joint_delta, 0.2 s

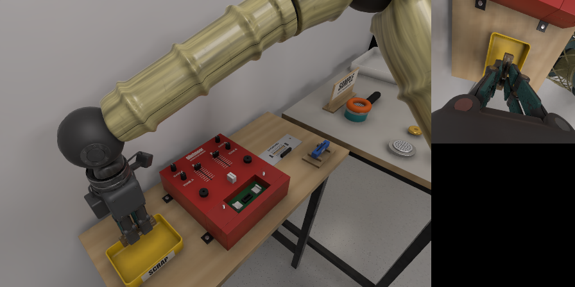R joints 132 10 68 109 -53 -69 -17, 551 164 105, 0 -1 -100, -98 -18 0, 15. Torso joints 412. Camera 208 162 564, 66 -37 -65, -54 -84 -6

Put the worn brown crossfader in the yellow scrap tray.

R490497490509484520509492
